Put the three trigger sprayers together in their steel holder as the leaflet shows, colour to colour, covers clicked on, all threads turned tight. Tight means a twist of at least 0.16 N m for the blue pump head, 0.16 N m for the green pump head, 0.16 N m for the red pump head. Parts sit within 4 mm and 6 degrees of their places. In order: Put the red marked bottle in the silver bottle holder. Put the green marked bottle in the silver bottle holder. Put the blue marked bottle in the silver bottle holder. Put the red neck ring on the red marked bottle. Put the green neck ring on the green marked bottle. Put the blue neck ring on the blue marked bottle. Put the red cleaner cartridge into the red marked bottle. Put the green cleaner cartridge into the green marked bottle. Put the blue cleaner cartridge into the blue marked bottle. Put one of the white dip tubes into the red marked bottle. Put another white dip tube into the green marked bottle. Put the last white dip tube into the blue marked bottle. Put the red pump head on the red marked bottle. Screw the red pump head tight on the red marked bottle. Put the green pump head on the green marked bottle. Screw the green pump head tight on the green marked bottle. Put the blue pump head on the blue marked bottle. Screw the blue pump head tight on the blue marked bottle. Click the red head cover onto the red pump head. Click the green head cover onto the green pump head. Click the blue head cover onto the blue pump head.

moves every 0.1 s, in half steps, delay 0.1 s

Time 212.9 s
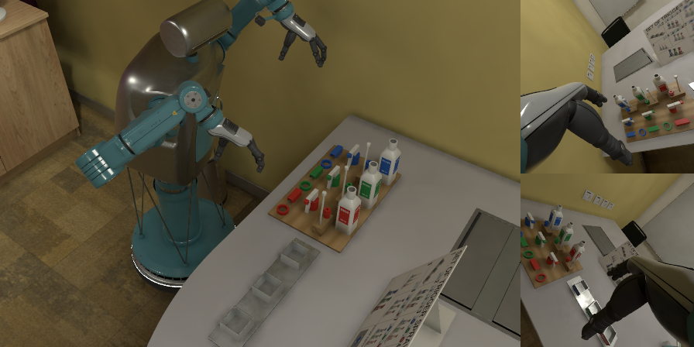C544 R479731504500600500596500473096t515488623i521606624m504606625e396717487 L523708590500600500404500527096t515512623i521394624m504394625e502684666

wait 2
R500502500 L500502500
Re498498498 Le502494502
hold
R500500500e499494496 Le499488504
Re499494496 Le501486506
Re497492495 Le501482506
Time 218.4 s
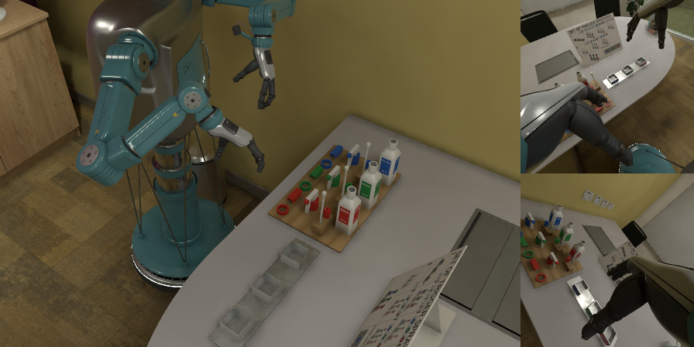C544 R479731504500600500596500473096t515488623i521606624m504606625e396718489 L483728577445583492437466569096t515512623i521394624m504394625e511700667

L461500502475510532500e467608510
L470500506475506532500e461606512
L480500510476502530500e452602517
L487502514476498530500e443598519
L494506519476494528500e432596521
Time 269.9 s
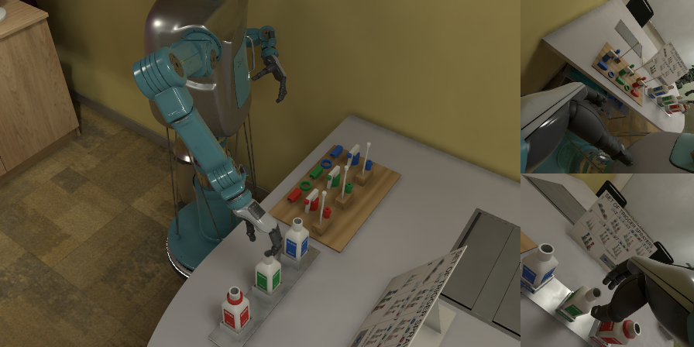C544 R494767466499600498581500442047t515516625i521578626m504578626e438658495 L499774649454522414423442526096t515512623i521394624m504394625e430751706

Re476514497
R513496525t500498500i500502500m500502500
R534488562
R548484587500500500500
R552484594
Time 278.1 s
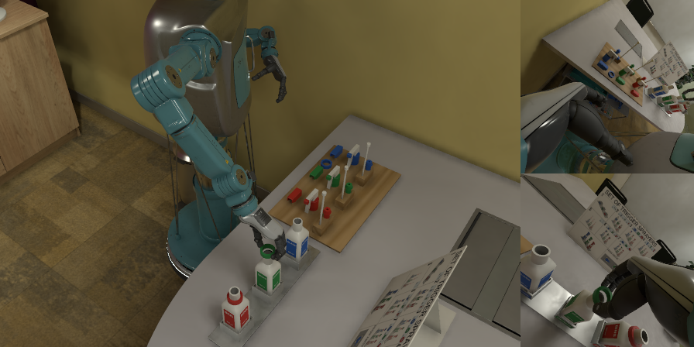C544 R498770464500600500581500441033t515522625i521569625m504570625e438664493 L499774650454522414423442526096t515512623i521394624m504394625e430751706

R500500500500498500500
hold
hold
R502504500500500502500
R504508501
R502510500500500502500
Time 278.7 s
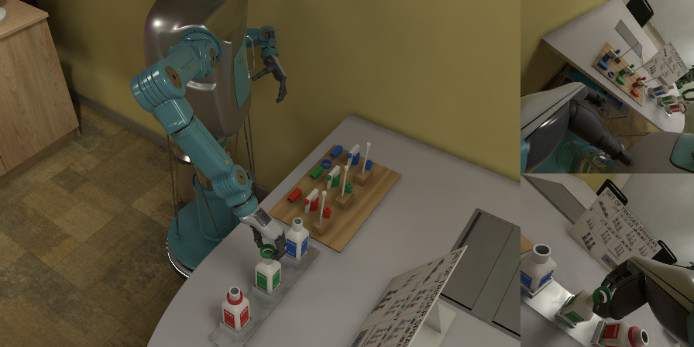C544 R498770464499600500581501442033t515522625i521569625m504570625e438665493 L499774650454522414423442526096t515512623i521394624m504394625e430751706

R500510500
R500510500
R500508500
R500506500
hold
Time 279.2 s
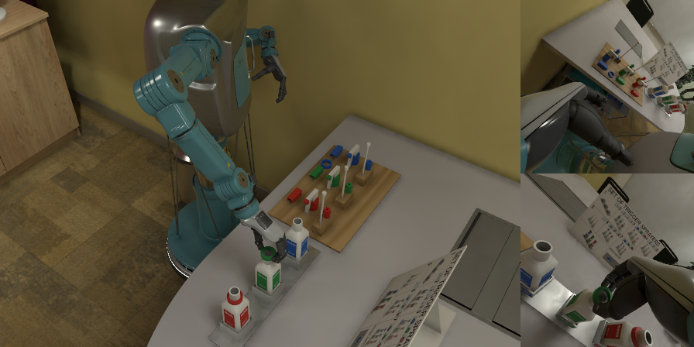C544 R499773464498600500581501442033t515522625i521569625m504570625e439667492 L499774650454522414423442526096t515512623i521394624m504394625e430751706

hold
hold
hold
R500510500
R500520500
R500528500
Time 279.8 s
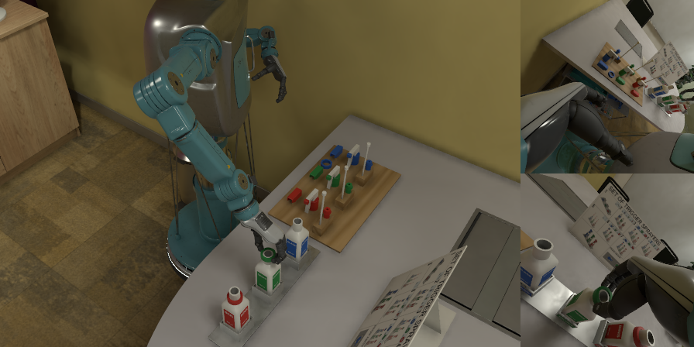C544 R499775464498600500581501442033t515522625i521569625m504570625e439668491 L499774650454522414423442526096t515512623i521394624m504394625e430751706

R502528500
R502520500t502512497
R500510500t501509498i499495499m500497499
Rt500503500i500498500m500499500
Rt500499500i500501500m500501500
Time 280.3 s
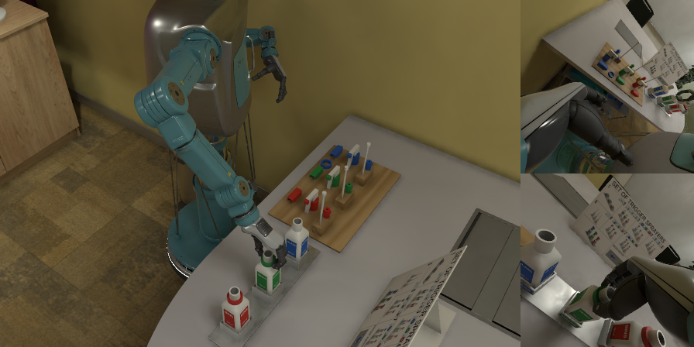C544 R499780464498600500581501442033t515522625i521569625m504570625e439673490 L499774650454522414423442526096t515512623i521394624m504394625e430751706

Rt500499500i500501500m500501500
Rt500499500i500502500m500502500
Rt500498500i500502500m500503500
Rt500495500i500506500m500506500
Ri500506500
hold
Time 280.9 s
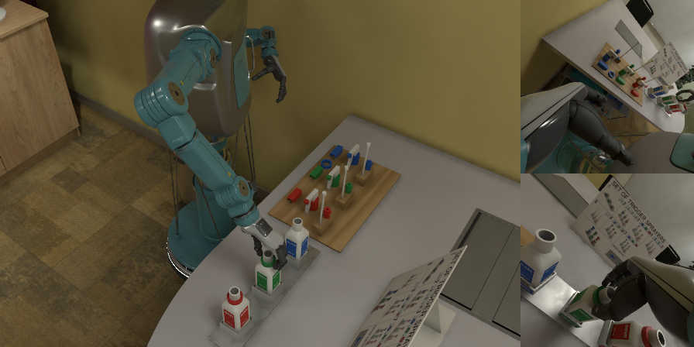C544 R499780464498600500581501442044t515517625i521575626m504576626e439673490 L499774650454522414423442526096t515512623i521394624m504394625e430751706

Rt500499500
hold
hold
Rt501501500
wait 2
R501486504
R505468515
R516454542e516450513
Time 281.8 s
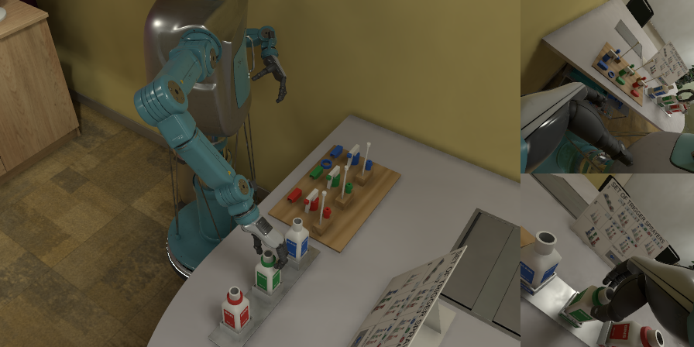C544 R499778465499600500581501441047t515516625i521577626m504578626e439672490 L499774649454522414423442526096t515512623i521394624m504394625e430751706

R527452567e522448515
R536460587
R538470593
R537478597
R539484598t500498500i500502500m500502500
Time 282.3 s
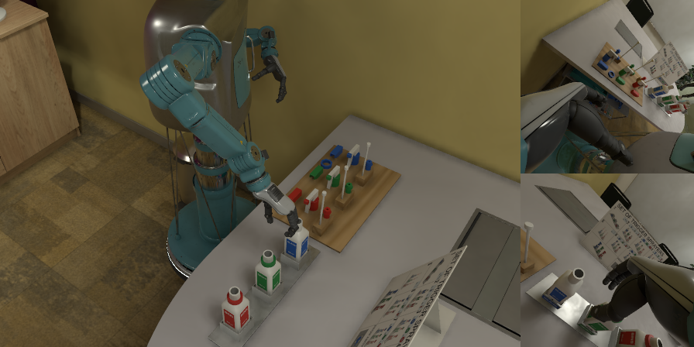C544 R507767485498600500581501441047t515516625i521577626m504578626e443662493 L499774650454522414423442526096t515512623i521394624m504394625e430751706

R541492600e523534486
R538498595e518556479
R530502573e510564480
R520506551e503568484
R516508540500500498500
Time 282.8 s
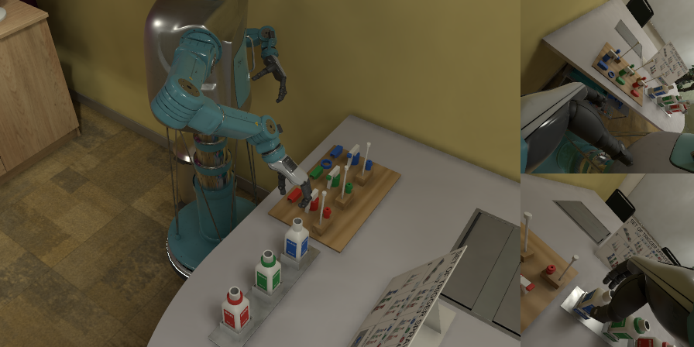C544 R516766508498600500581501441050t515514625i521579626m504579626e448672489 L499774650454522414423442526096t515512623i521394624m504394625e430751706

R517508538
R517508536e459658502
R516514544500502500500e463694523
R523518558e498680540
R529522571e531646549
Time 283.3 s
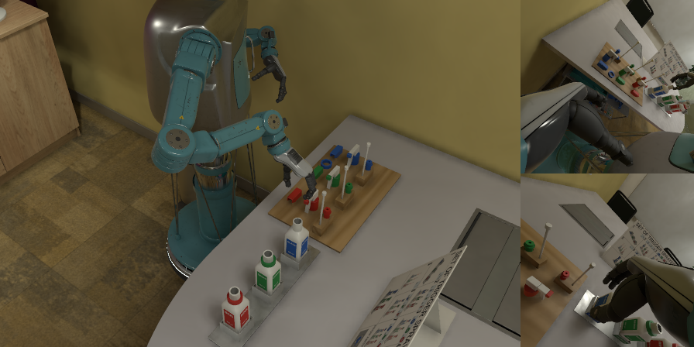C544 R520769519499600500580501441050t515514625i521579626m504579626e441707489 L499774649454522414423442526096t515512623i521394624m504394625e430751706

R534526582
R537530591
R538532595500500498500
R537532597
R537530597
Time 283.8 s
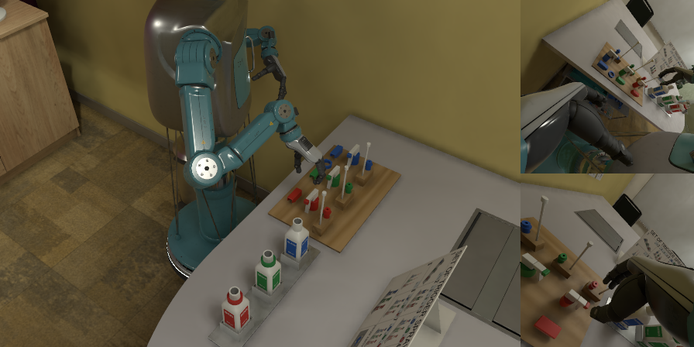C544 R530776542499600500581501441050t515514625i521579626m504579626e455740506 L499774650454522414423442526096t515512623i521394624m504394625e430751706

R538530595
R538532595
R538532595
R538532595
R538532593
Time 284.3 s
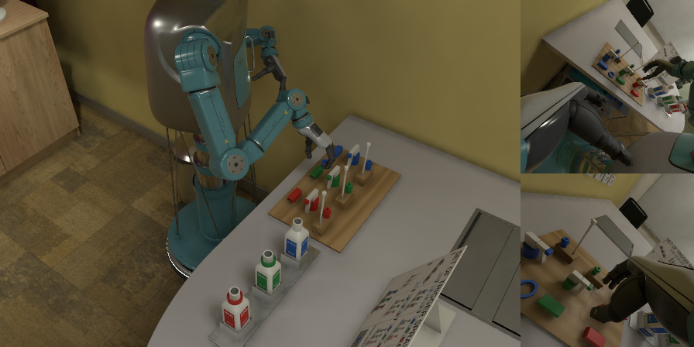C544 R540784567499600500581500441051t515514625i521579626m504579626e470754528 L499774650454522414423442526096t515512623i521394624m504394625e430751706

R536536593
R535542591e536506575
R531556580e531500559
R526570564e520502551
R516572540e505506536
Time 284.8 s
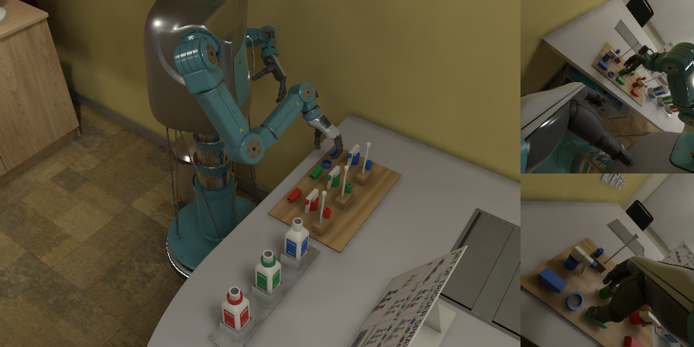C544 R549797590499600499581500441051t515514625i521579626m504579626e481758549 L499774650454522414423442526096t515512623i521394624m504394625e430751706

R508562520e496506520
R501540506e493504507
R500518500
R500504498500500498500
hold
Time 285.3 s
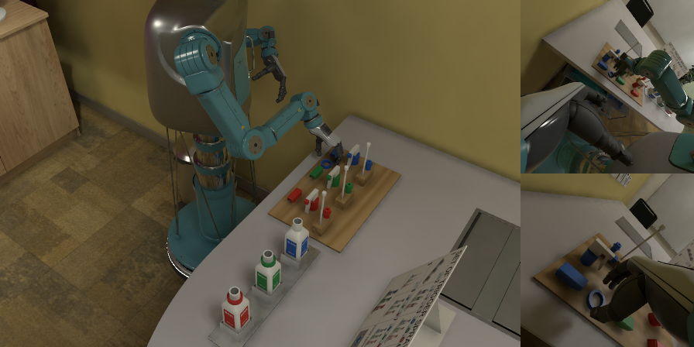C544 R551808594500600500581500441051t515514625i521579626m504579626e482759555 L499774650454522414423442526096t515512623i521394624m504394625e430751706

R500500500
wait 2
R500512500
R498524502
R498528502
R500526500
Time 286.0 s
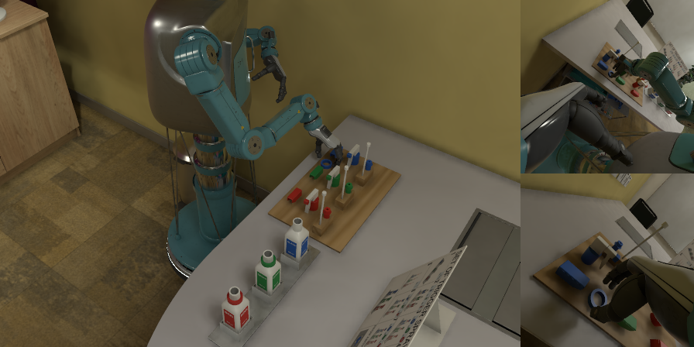C544 R551810595500600500581500441051t515514625i521579626m504579626e481759555 L499774650454522414423442526096t515512623i521394624m504394625e430751706

R500516500
hold
hold
Rt500503500i500497500m501497500
Rt500506500i500495500m500494500
Ri500494500
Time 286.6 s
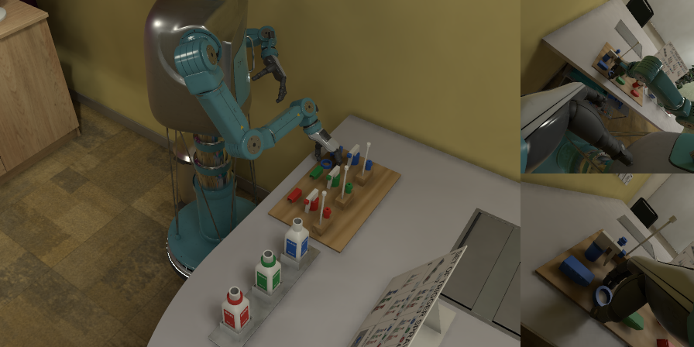C544 R551814595500600500581500441050t515514625i521579626m504579626e481759556 L499774650454522414423442526096t515512623i521394624m504394625e430751706

Rt500505500i500494500m500494500
Rt500505500i500494500m500494500
Rt500505500i500494500m500494500
Rt500501500i500494500m500497500
Rt500504499i500498499m500499499
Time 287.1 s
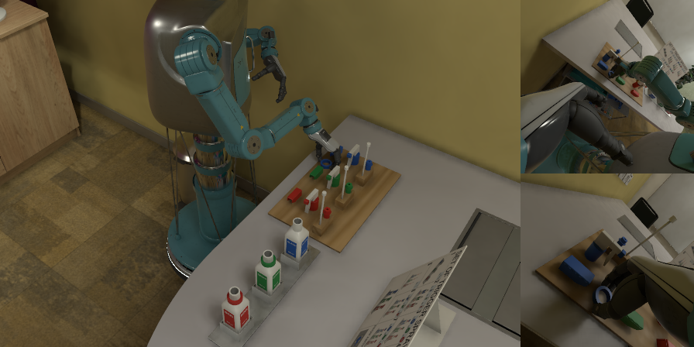C544 R551814595500600500581500441035t515520625i521570626m504570626e481759556 L499774650454522414423442526096t515512623i521394624m504394625e430751706

Rt500509498i499496499m500498499
R500502500t501514497i499495498m500497498
Ri500494499
Ri500493498
Rt501511498m501496499
